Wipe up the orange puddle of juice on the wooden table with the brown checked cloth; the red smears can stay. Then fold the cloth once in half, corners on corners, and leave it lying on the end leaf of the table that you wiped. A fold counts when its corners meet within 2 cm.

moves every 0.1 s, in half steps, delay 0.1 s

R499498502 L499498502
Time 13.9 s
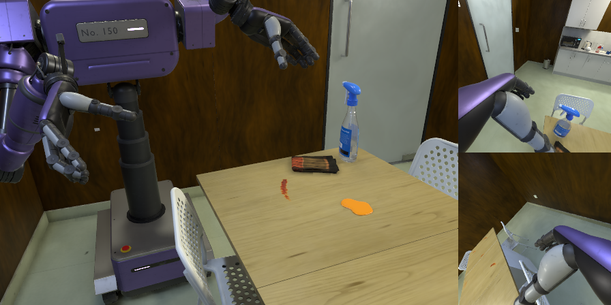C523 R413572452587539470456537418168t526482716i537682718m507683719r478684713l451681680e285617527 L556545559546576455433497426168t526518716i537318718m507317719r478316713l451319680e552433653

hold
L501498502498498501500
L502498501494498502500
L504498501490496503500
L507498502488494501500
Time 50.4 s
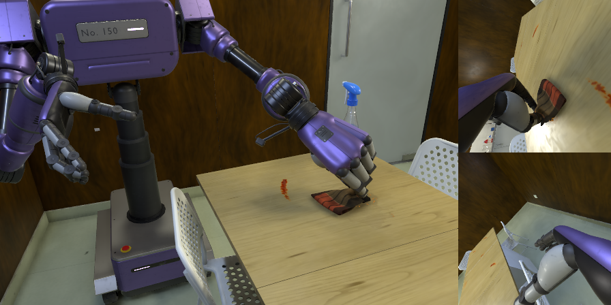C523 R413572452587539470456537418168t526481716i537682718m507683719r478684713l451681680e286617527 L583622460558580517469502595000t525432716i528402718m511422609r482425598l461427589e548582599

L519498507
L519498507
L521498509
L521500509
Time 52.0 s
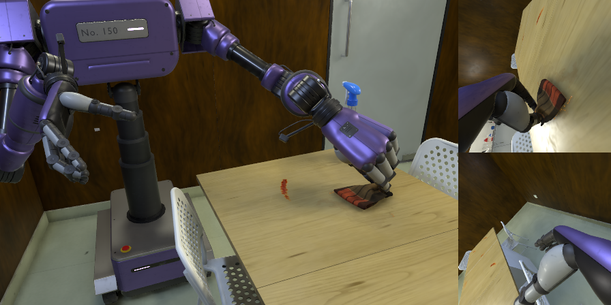C523 R413572452587539470456537418168t526481716i537682718m507683719r478684713l451681680e286617527 L600622465557580517469502595000t525432716i528402718m511422609r482425598l461427589e555579606

L521498509
L521500509
L521500509
L521498509
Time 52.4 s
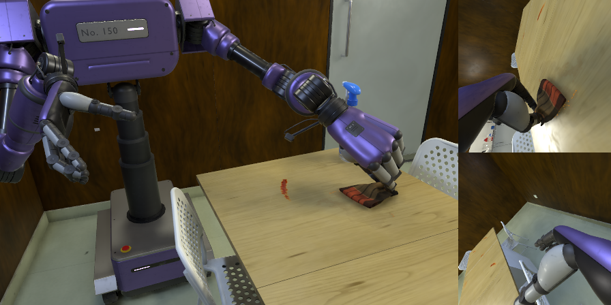C523 R413572452587539470456537418168t526481716i537682718m507683719r478684713l451681680e286617527 L605622466558580517469502595000t525432716i528402718m511422609r482425598l461427589e556578608

L519498509
L519498509
L516492506
L498456501
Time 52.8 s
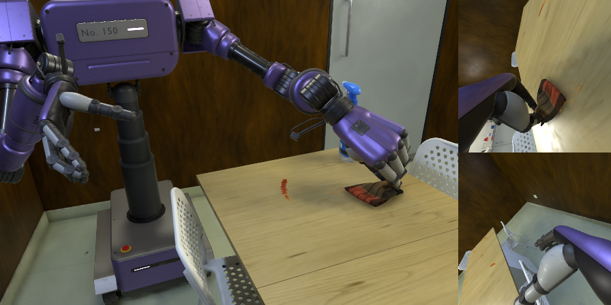C523 R413572452587539470456537418168t526481716i537682718m507683719r478684713l451681680e286617527 L609621468558580517469502595000t525432716i528402718m511422609r482425598l461427589e557577609

L476416494
L458394482
L449400472
L448418454e469466409
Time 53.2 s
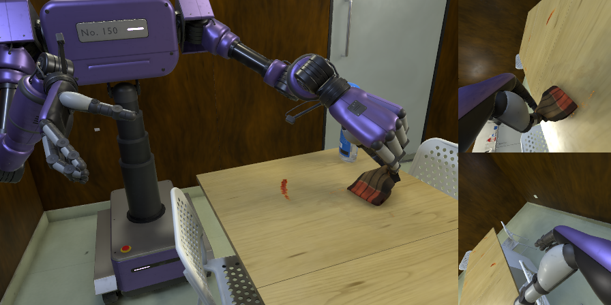C523 R413572453587539470456537418168t526481716i537682718m507683719r478684713l451681680e286617527 L603605465558580515470504595000t525432716i528402718m511422609r482425598l461427589e558574607

L450428437
L450434422
L452444422
L468468451
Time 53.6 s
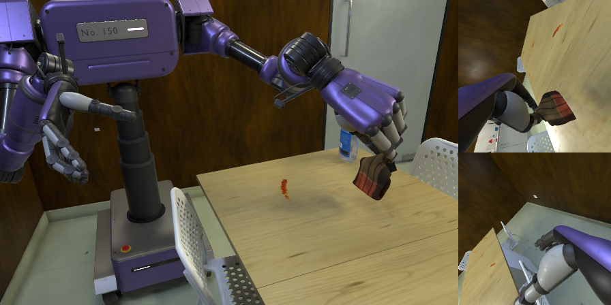C523 R413572452587539470455537418168t526481716i537682718m507683719r478684713l451681680e286617527 L593591451557580518468501595000t525432716i528402718m511422609r482425598l461427589e552567590

L488486485
hold
hold
hold
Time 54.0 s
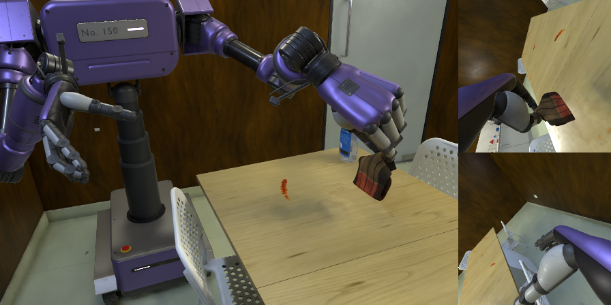C523 R413572453587539470456537418168t526481716i537682718m507683719r478684713l451681680e286617527 L591589447558580517469502595000t525432716i528403718m511422609r482425598l461427589e548564583

hold
hold
hold
hold
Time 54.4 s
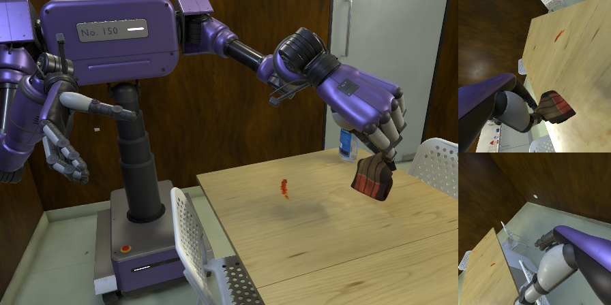C523 R413572452587539470456537418168t526481716i537682718m507683719r478684713l451681680e286617527 L591589447558580517469502595000t525432716i528402718m511422609r482425598l461427589e548564583

hold
hold
hold
hold
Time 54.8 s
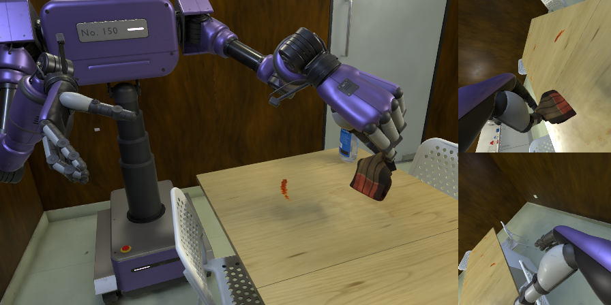C523 R413572452587539470456537418168t526481716i537682718m507683719r478684713l451681680e286617527 L591589447558580517469502595000t525432716i528402718m511422609r482425598l461427589e548564583

hold
hold
hold
hold
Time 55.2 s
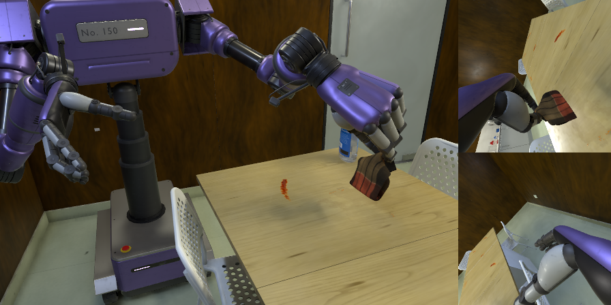C523 R413572452587539470456537418168t526481716i537682718m507683719r478684713l451681680e286617527 L591589447558580517469502595000t525432716i528402718m511422609r482425598l461427589e548564583

hold
hold
hold
hold
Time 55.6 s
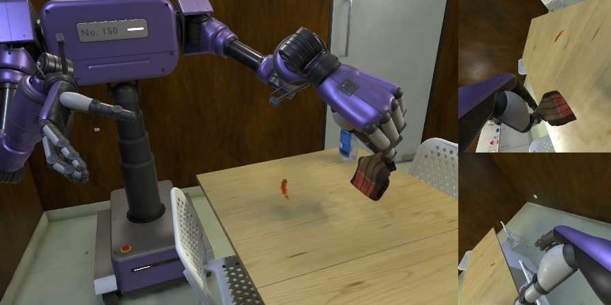C523 R413572452587539470456537418168t526481716i537682718m507683719r478684713l451681680e286617527 L591589447558580517469502595000t525432716i528402718m511422609r482425598l461427589e548564583

hold
hold
hold
hold
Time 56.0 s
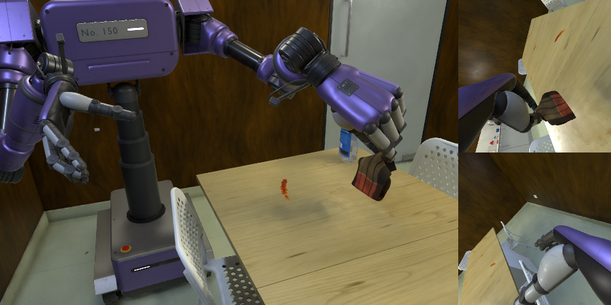C523 R413572452587539470456537418168t526481716i537682718m507683719r478684713l451681680e286617527 L591589447558580517469502595000t525432716i528402718m511422609r482425598l461427589e548564583

hold
hold
hold
L507516473
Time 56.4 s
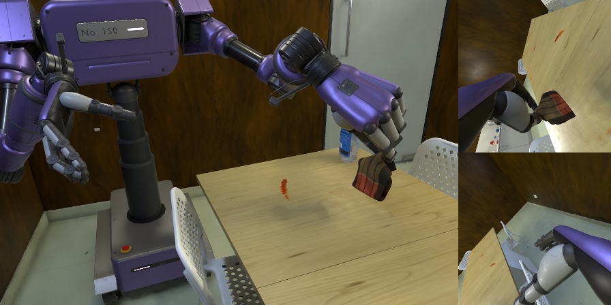C523 R413572452587539470456537418168t526481716i537682718m507683719r478684713l451681680e286617527 L591589447558580517469502595000t525432716i528402718m511422609r482425598l461427589e548564583

L516536446
L517554441
L514560459
L524558487
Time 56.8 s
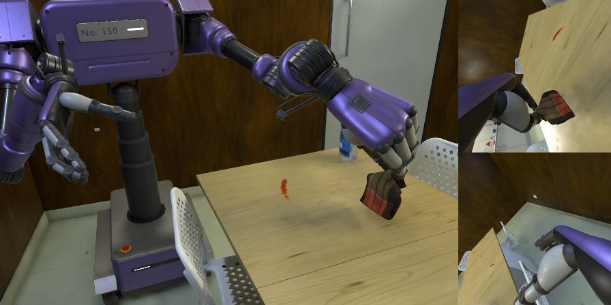C523 R413572452587540470455537419168t526481716i537682718m507683719r478684713l451681680e286617527 L594598437556580521467498595000t525432716i528403718m511422609r482425598l461427589e543562575

L540558510i505529488
L551562521
L552562523
L542554518e500512508
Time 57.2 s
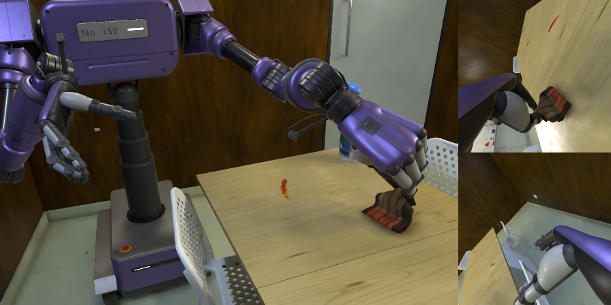C523 R414572452587539470456537418168t526481716i537682718m507683719r478684713l451681680e286617527 L603611438557580519468500595000t525432716i528403718m511422609r482425598l461427589e542566577

L530548512
L522538513
L518532512
L515518510
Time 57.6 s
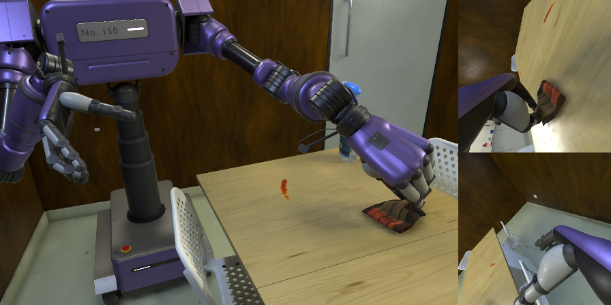C523 R413572452587539470456537418168t526481716i537682718m507683719r478684713l451681680e286617527 L609621440557580518469501595000t525432716i528403718m511422609r482425598l461427589e544569581

L512506507
L512502507
L515502508
L515500508
